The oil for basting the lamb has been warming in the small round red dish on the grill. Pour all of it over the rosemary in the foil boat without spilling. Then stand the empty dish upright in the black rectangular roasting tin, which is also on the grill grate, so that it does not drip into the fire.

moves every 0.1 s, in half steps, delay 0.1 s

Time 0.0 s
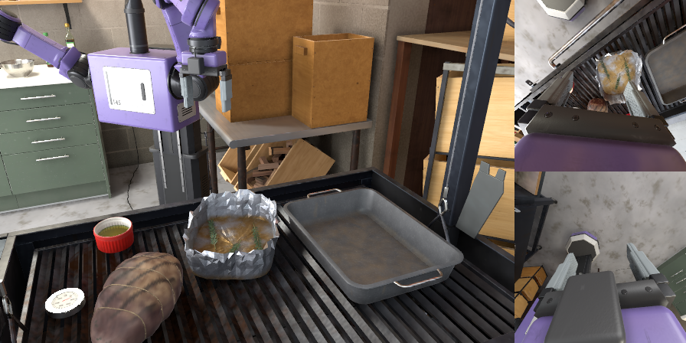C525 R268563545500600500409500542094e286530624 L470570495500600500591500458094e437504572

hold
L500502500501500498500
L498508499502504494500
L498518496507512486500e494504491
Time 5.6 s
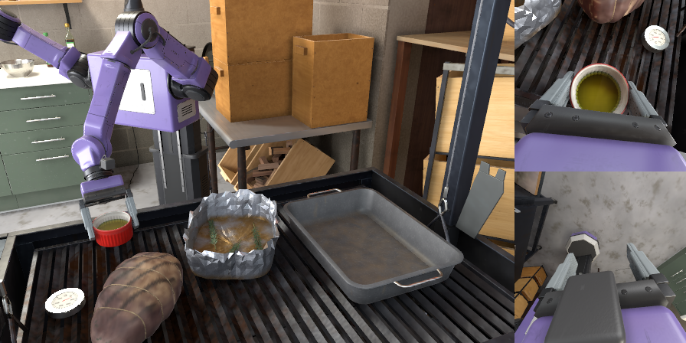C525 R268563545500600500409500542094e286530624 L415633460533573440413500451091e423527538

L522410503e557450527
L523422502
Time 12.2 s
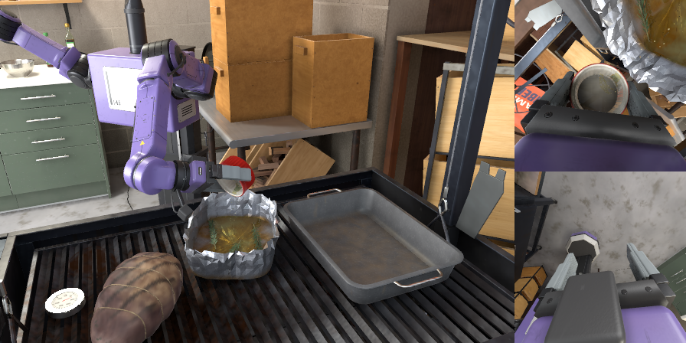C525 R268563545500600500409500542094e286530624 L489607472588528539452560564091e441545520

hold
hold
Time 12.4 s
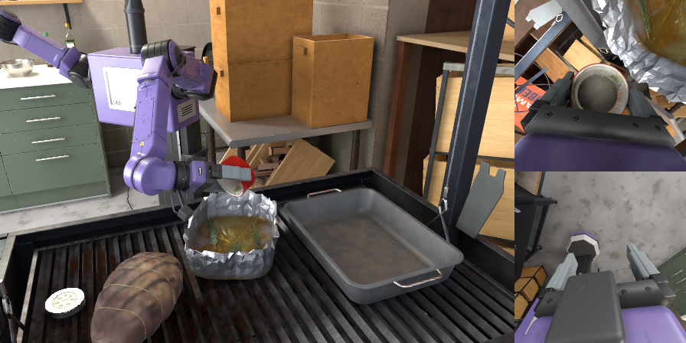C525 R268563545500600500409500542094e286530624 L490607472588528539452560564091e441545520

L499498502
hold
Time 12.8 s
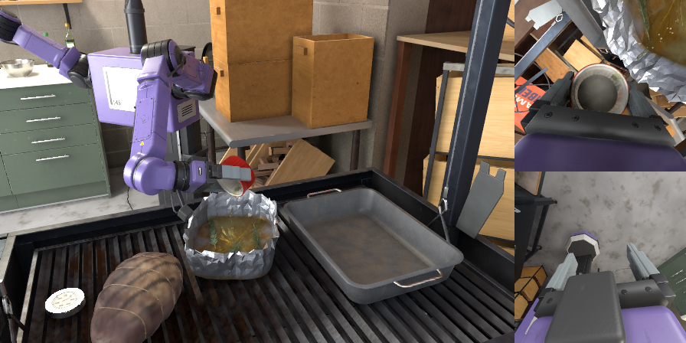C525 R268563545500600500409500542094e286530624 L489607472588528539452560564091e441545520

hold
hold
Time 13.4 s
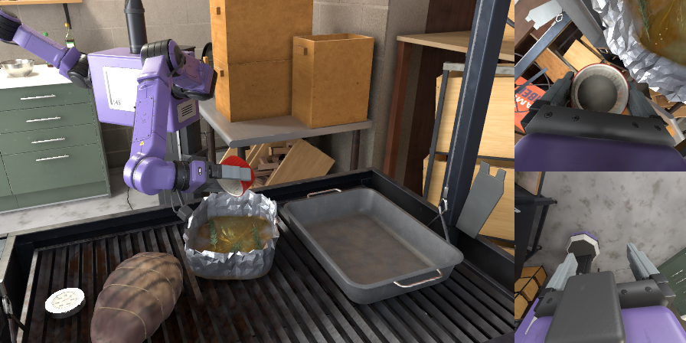C525 R268563545500600500409500542094e286530624 L489607472588528539452560564091e441544520

L508502510471504524500
L509502511463504533500
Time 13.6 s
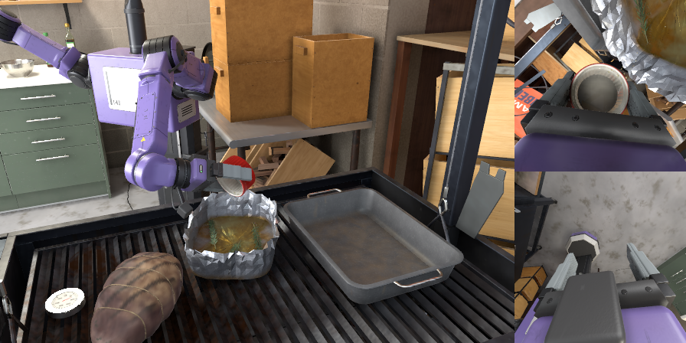C525 R268563545500600500409500542094e286530624 L490608472587534537450561562091e442541521

L509502511457502538500
L508502513453498540500
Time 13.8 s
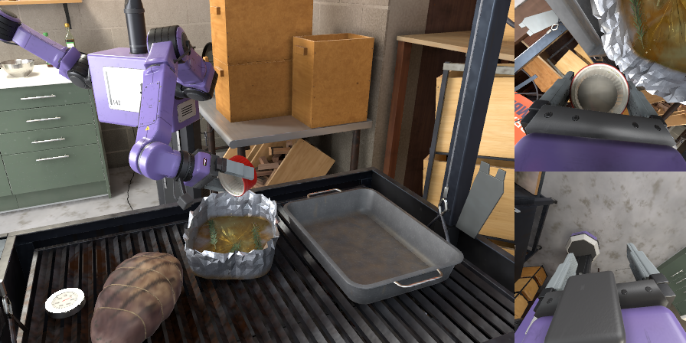C525 R268563545500600500409500542094e286530624 L491608473584545531446563556091e446535524

L508500513453494540500
L505500513454486539500
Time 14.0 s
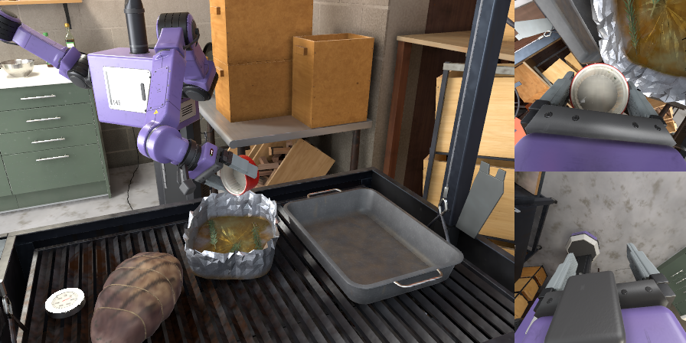C525 R268563545500600500409500542094e286530624 L492608474577559524438563547091e451527529

L503500514452478537500
L499500516449464535500
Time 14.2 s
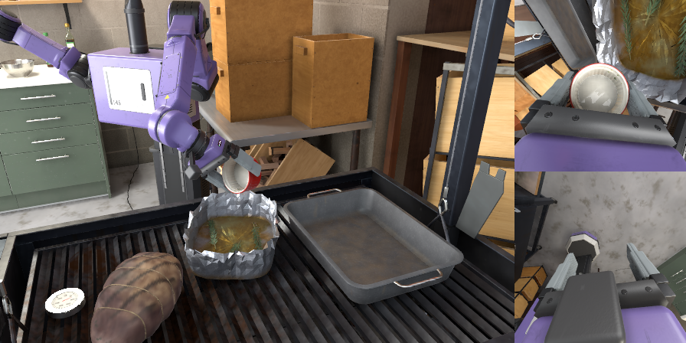C525 R268563545500600500409500542094e286530624 L492608475569571516429561536091e458521535

L495500518447454531500
L496502517445438527500
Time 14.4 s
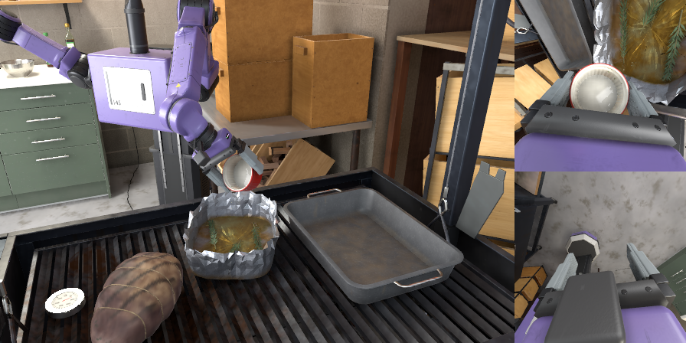C525 R268563545500600500409500542094e286530624 L492609477559580510420557519091e463517540

L501502513442424521500
L519504501440410512500
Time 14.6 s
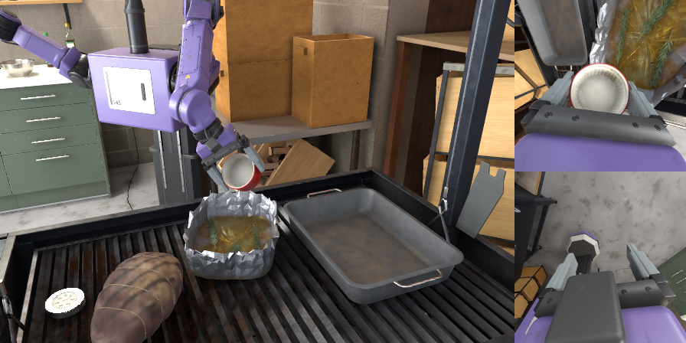C525 R268563545500600500409500542094e286530624 L492609478550586506414550496091e465514544

L537506489439404504500
L565510472440406495500
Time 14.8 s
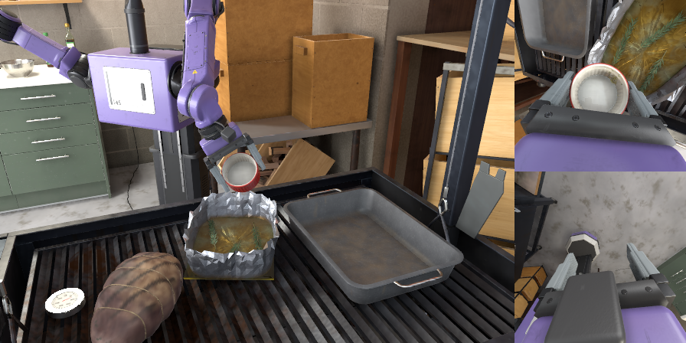C525 R268563545500600500409500542094e286530624 L493609479544590502416542464091e464512547

L590512458440414488500
L611516448440428481500
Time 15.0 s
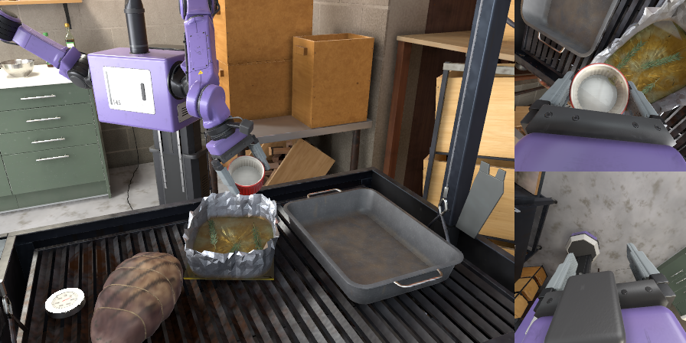C525 R268563545500600500409500542094e286530624 L497610477544590499432533434091e461513545

L621516445442444475500
L630514446451462473500
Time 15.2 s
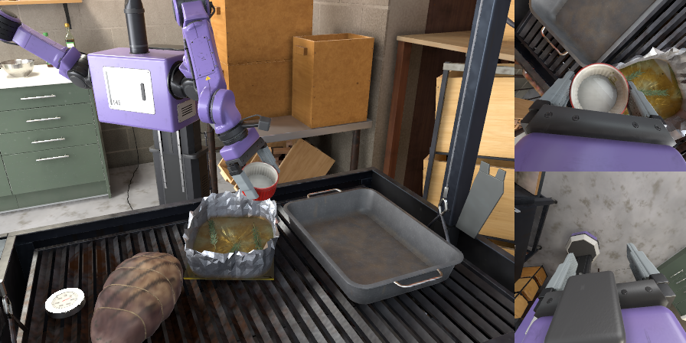C525 R268563545500600500409500542094e286530624 L507612472550587494452522415091e457516541

L632510446461478475500
L636506448474492482500
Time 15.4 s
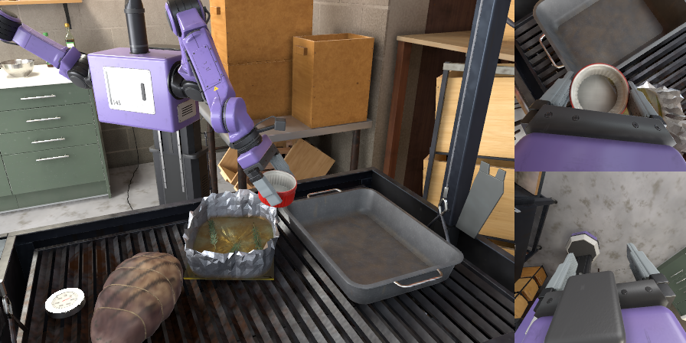C525 R268563545500600500409500542094e286530624 L518614468558581488466510406091e454521535

L639504450484500489500
L641506451492506494500
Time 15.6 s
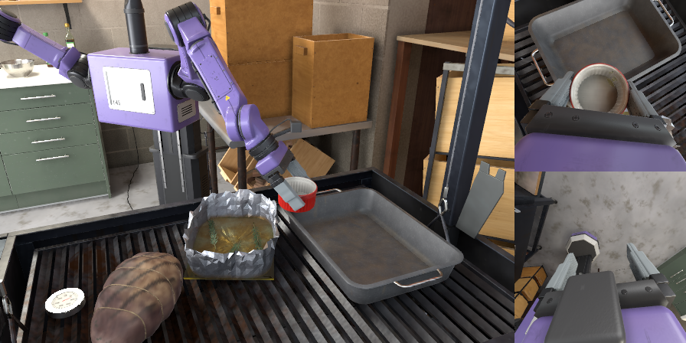C525 R268563545500600500409500542094e286530624 L530614463563576483471503404091e457526530

L638512455498508496500
L622524460499508497500
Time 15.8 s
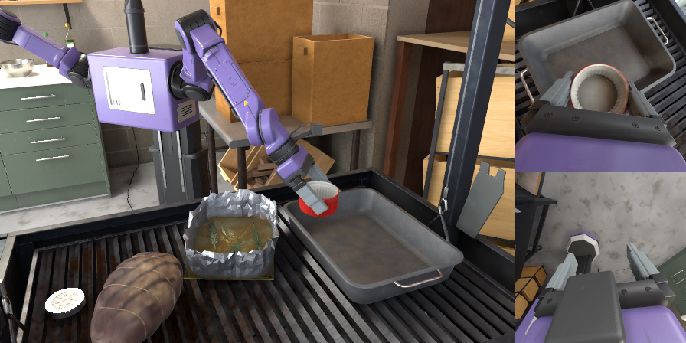C525 R268563545500600500409500542094e286530624 L542615458564574480470501404091e465530528

L599536469
L568550479499506497500
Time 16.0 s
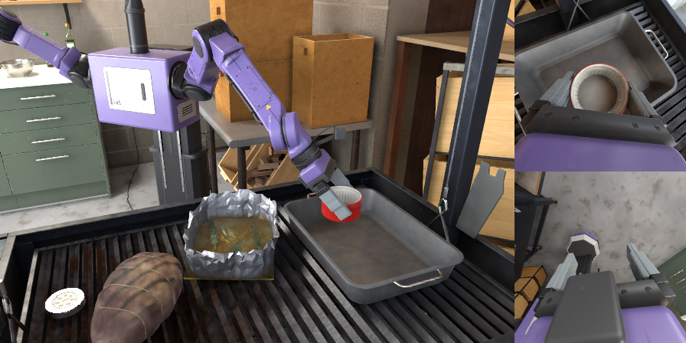C525 R268563545500600500409500542094e286530624 L554616455564574479468501405091e475536526

L545558487
L522562493
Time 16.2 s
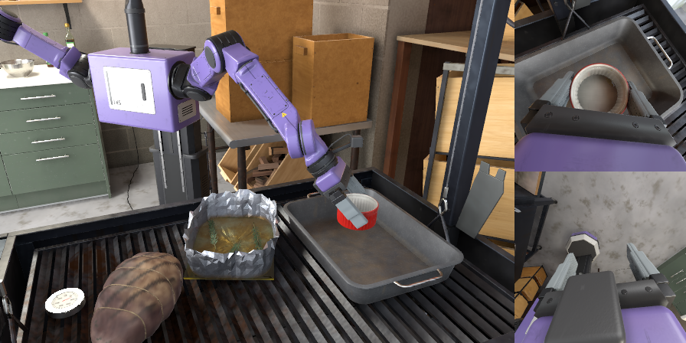C525 R268563545500600500409500542094e286530624 L561621452564573478468500405091e481542525

L508562498
L502556501
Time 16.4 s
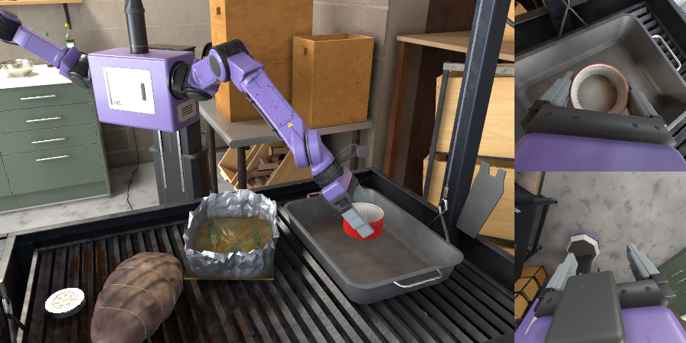C525 R268563545500600500409500542094e286530624 L563626451564573477467500406091e483548524

L499548502
L499536502
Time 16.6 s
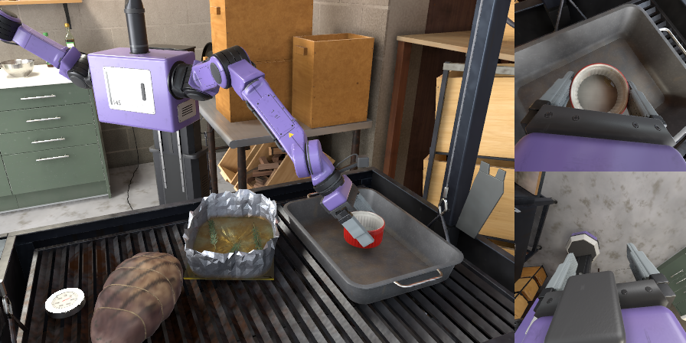C525 R268563545500600500409500542094e286530624 L564632451565573477466501406091e483551522

L497526501
L499516502
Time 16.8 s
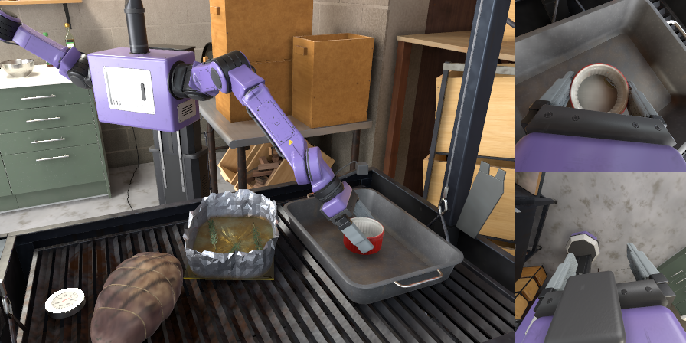C525 R268563545500600500409500542094e286530624 L564635451565573477466501406091e484554522

L499510502
L499504502499500502500
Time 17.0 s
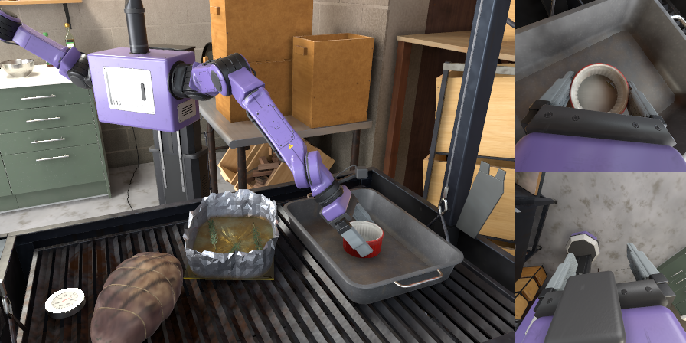C525 R268563545500600500409500542094e286530624 L564637451565573477466501406091e484555521

hold
hold
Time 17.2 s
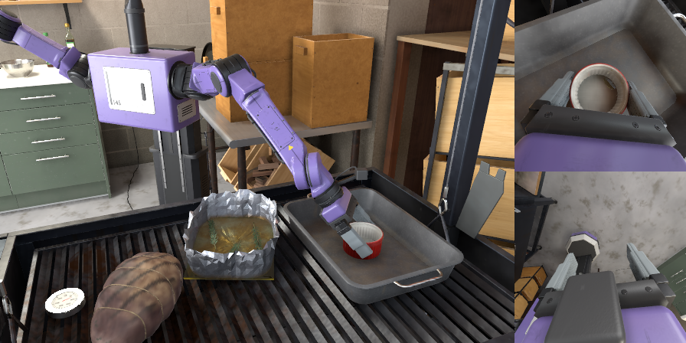C525 R268563545500600500409500542094e286530624 L564638451564573477466501406091e484555521

hold
hold
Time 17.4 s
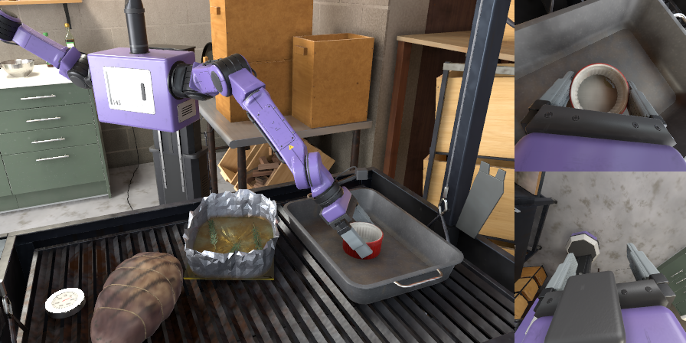C525 R268563545500600500409500542094e286530624 L564638451564573477466500406091e484555521

hold
hold
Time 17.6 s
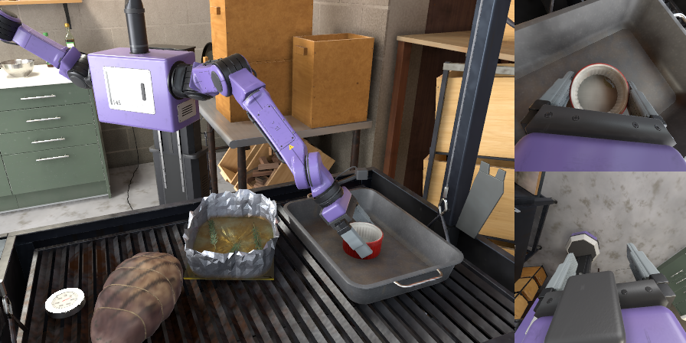C525 R268563545500600500409500542094e286530624 L564638451564573477466500406091e484555521

L500500500500500500510
hold
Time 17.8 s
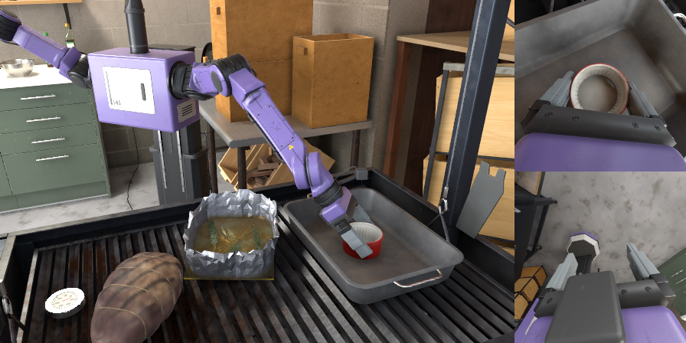C525 R268563545500600500409500542094e286530624 L564638451564573477466500406091e484555521

L497498501
L492492502
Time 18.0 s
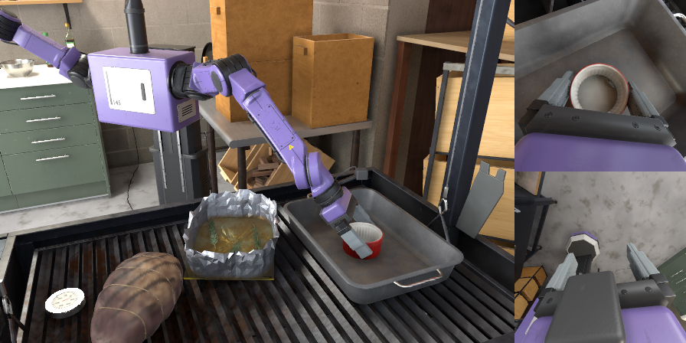C525 R268563545500600500409500542094e286530624 L564638451564573477466500406094e484555521

L484480506
L470462511
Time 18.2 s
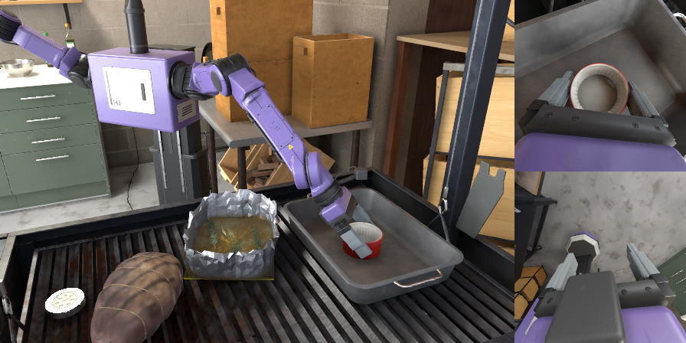C525 R268563545500600500409500542094e286530624 L563638451564573477466500406094e484555521

L457442516
L445418520
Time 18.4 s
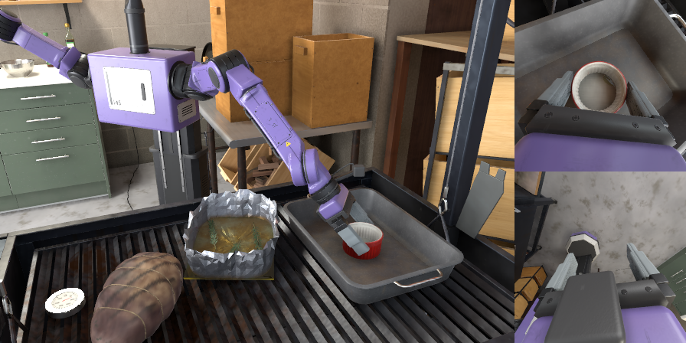C525 R268563545500600500409500542094e286530624 L561635452564573477466500406094e482551521

L438400523
L440388524
